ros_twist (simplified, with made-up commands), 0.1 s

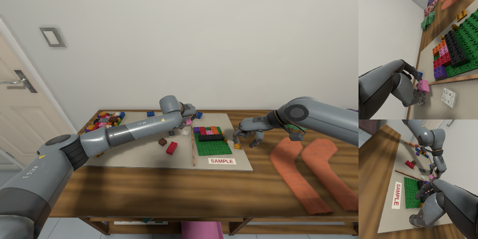R 508 -247 110, 3 -1 -100, 46 89 1, 27, tips 17 16 124, 26 76 125, 6 44 74, -13 40 66. L 692 -16 78, 41 7 -91, -55 81 -19, 14, tips 16 -25 123, 25 -68 125, 6 -44 64, -13 -42 57. Base. Head 3 38. Camera 137 4 505, 79 4 -61, 5 -100 0

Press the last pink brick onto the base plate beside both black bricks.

right_twist: {linear: {x: -0.125, y: -0.063, z: 0.000}, angular: {x: 0.02, y: 0.07, z: -0.25}}
right_gripper: {position: 0.027}
right_thumb: {thumb_x: 0.000, thumb_y: 0.000, thumb_z: 0.000}
right_index: {index_x: 0.000, index_y: 0.000, index_z: 0.000}
right_middle: {middle_x: 0.000, middle_y: 0.000, middle_z: 0.000}
right_ring: {ring_x: 0.000, ring_y: 0.000, ring_z: 0.000}
left_twist: {linear: {x: -0.160, y: -0.163, z: -0.005}, angular: {x: -0.02, y: -0.04, z: -0.42}}
left_gripper: {position: 0.000}
left_thumb: {thumb_x: 0.000, thumb_y: 0.000, thumb_z: 0.000}
left_index: {index_x: 0.000, index_y: 0.000, index_z: 0.000}
left_middle: {middle_x: 0.000, middle_y: 0.000, middle_z: 0.000}
left_ring: {ring_x: 0.000, ring_y: 0.000, ring_z: 0.000}
cmd_vel: {linear: {x: 0.000, y: 0.000}, angular: {z: 0.00}}
head: {pan: 0.00, tilt: 0.00}
